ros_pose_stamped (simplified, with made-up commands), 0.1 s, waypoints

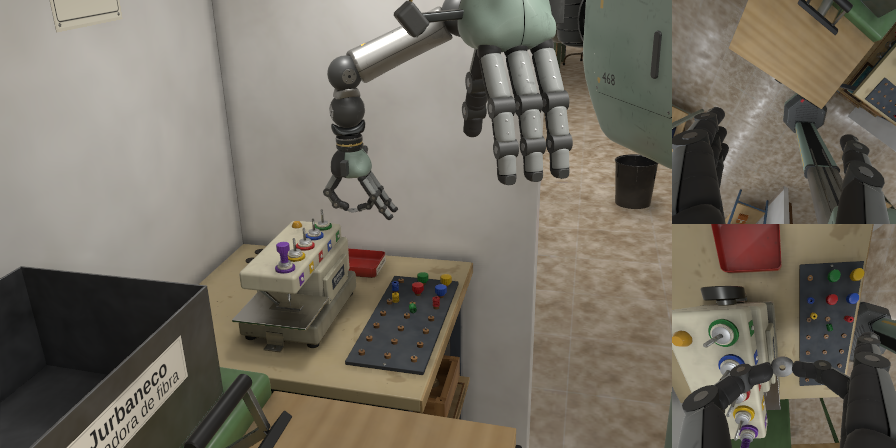R 441 -578 232, 0 0 -100, -90 45 0, 19, tips 0 -21 129, 23 88 141, 0 16 131, -23 88 141. L 442 300 624, 0 0 -100, 0 -100 0, 126, tips 0 76 145, 23 -74 147, 0 -74 147, -23 -74 147. Base. Camera 678 895 803, -12 -92 -37, -99 16 -7
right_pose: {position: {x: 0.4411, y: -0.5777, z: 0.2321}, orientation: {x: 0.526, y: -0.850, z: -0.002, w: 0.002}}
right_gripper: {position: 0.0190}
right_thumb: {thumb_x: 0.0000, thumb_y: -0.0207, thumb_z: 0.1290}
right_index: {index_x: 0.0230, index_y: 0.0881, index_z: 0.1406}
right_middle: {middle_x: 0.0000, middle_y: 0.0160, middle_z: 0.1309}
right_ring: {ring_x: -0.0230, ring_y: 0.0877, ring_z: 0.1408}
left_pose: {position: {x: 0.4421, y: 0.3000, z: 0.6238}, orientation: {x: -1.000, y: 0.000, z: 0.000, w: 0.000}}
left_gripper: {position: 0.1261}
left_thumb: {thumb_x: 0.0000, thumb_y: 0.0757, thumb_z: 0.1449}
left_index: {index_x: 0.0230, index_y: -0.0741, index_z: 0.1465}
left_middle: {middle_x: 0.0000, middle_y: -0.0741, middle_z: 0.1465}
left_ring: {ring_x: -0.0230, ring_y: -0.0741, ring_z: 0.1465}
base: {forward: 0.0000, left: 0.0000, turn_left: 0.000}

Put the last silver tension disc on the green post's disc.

right_pose: {position: {x: 0.5040, y: -0.6377, z: 0.2504}, orientation: {x: 0.508, y: -0.861, z: -0.001, w: 0.001}}
right_gripper: {position: 0.0040}
right_thumb: {thumb_x: 0.0000, thumb_y: -0.0177, thumb_z: 0.1273}
right_index: {index_x: 0.0230, index_y: 0.0923, index_z: 0.1374}
right_middle: {middle_x: 0.0000, middle_y: 0.0109, middle_z: 0.1280}
right_ring: {ring_x: -0.0230, ring_y: 0.0928, ring_z: 0.1367}
left_pose: {position: {x: 0.4423, y: 0.3004, z: 0.6237}, orientation: {x: -1.000, y: 0.000, z: 0.000, w: 0.000}}
base: {forward: 0.0002, left: 0.0004, turn_left: 0.000}
